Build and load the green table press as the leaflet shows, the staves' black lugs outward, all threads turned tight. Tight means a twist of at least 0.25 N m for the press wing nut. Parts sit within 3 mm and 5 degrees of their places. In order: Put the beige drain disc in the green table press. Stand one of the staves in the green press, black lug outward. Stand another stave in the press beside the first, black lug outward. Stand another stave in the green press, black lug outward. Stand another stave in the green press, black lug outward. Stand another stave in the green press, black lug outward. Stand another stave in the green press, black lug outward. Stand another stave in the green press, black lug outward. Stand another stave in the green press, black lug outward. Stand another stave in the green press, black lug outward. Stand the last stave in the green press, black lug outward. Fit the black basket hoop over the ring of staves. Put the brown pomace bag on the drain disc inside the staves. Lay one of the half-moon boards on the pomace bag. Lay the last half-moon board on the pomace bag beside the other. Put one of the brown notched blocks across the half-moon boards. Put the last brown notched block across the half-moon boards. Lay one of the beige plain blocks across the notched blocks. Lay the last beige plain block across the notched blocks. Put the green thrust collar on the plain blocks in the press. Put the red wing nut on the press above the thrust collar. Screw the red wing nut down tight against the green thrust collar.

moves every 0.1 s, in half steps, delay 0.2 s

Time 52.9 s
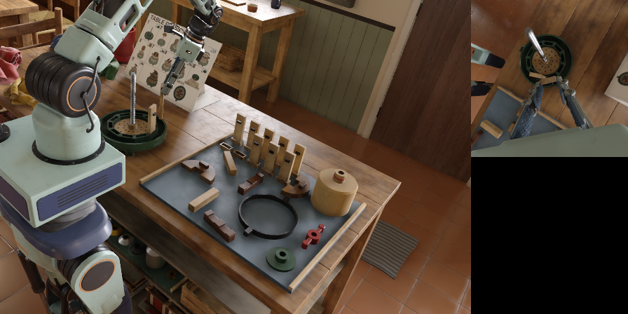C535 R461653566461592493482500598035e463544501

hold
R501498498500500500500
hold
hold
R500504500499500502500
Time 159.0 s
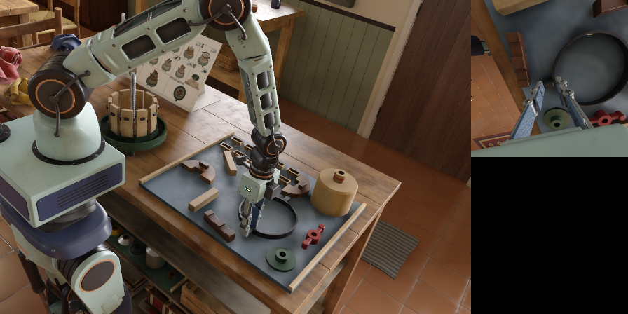C535 R538695454500600500563500577030e500546441

hold
hold
hold
R499470502
R494440508500502500500
R476422538501512498500
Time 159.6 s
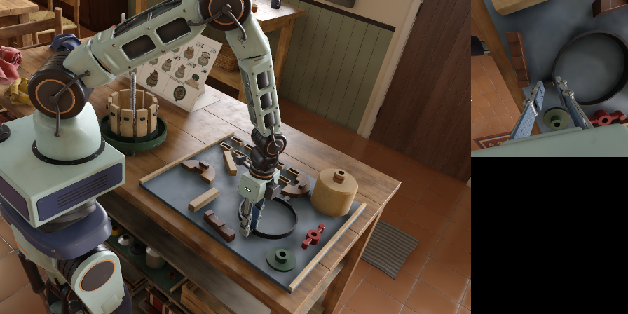C535 R538695454500600500564500577029e499544441

R452418566503520499500
R440416587503526499500
R436420592503528499500
R436424592503528499500
R435422594503528499500
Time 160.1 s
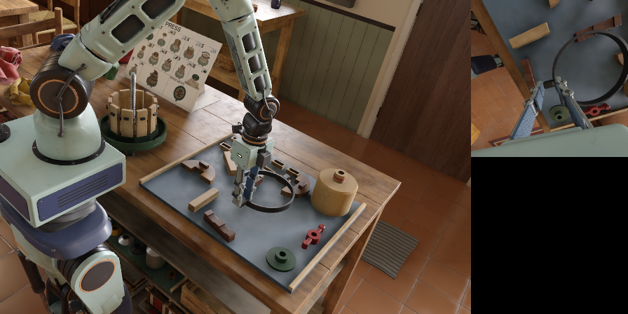C535 R529676467500600499574500568029e486530448

R433422595503528499500
R435422594503526499500
R435422594503528499500
R438424593503528499500
R434424595503528499500
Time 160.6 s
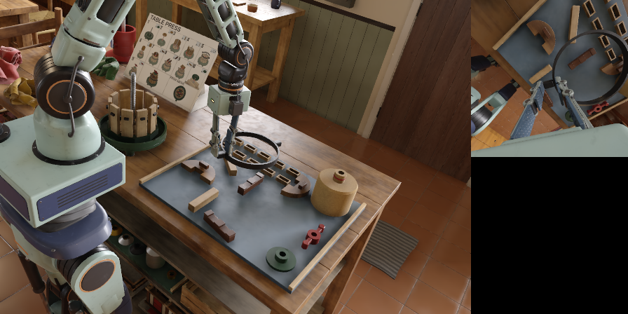C535 R511655492501600499589500546029e464518458

R433428595503528499500
R426434594503530497500
R420442593502530496500
R415452591502530496500
R407458592503534497500
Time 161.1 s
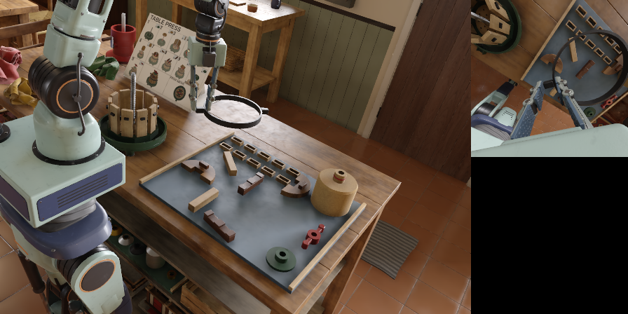C535 R493636517501600499598499519029e449513460

R402468589503534499500
R396478587503534499500
R396488582501534498500
R392492582502536496500
R390496582503536497500
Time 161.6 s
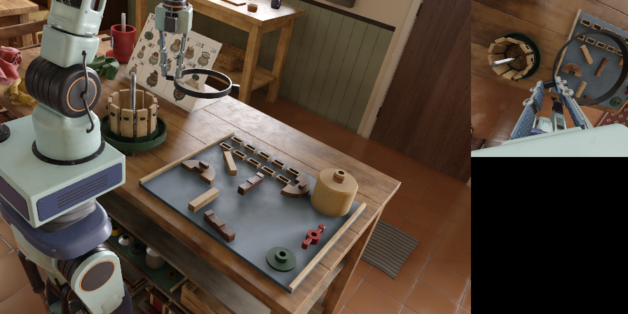C535 R467626541501600498599498487029e443514468

R388498581503536499500
R389496579503536499500
R392498578501534498500
R396510573501532498500
R412528563501528498500
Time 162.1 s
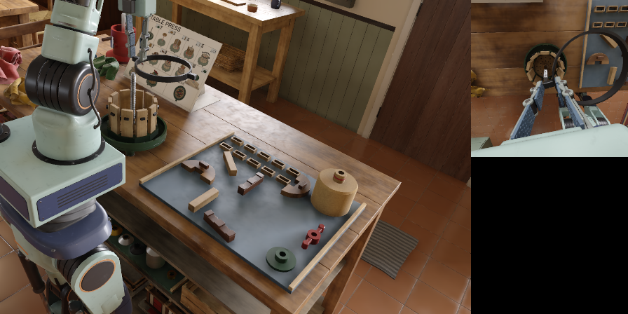C535 R437625563502600497589497454029e436520483

R450552537501516498500
R483568514503506499500
R501576503
R503572497
R502570496
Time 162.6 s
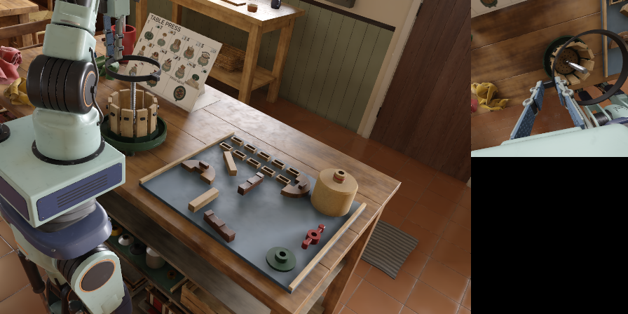C535 R418636576502600497578497437029e429530498

R501558498
R503534499
R503508499
hold
hold
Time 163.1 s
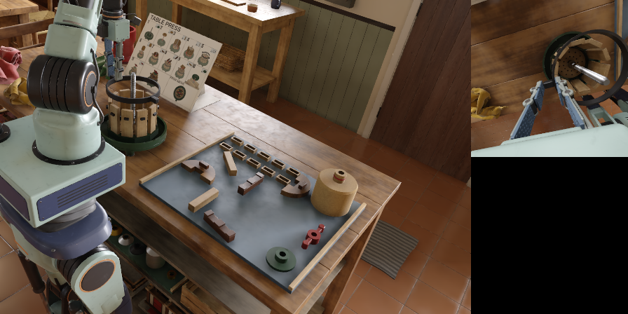C535 R418653576501600498578497437029e429535503

R502506496504500502500
R501514494508502506500
R502510495506502505500
R502500496
hold
